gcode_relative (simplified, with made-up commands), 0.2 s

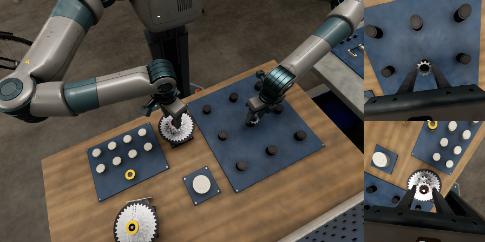R 483 -145 165, 0 0 -100, -92 -40 0, 54. L 551 199 61, 0 -1 -100, -6 100 -1, 50. Base. Camera 797 -178 799, -42 9 -90, 33 94 -6

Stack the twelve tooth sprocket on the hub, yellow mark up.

T1 G91 G1 X13.8 Y-31.1 Z0.0 A-0.1 B0.0 C17.9 S53.9
T2 G91 G1 X-5.3 Y-22.2 Z17.8 A-0.3 B-0.1 C2.0 S40.1
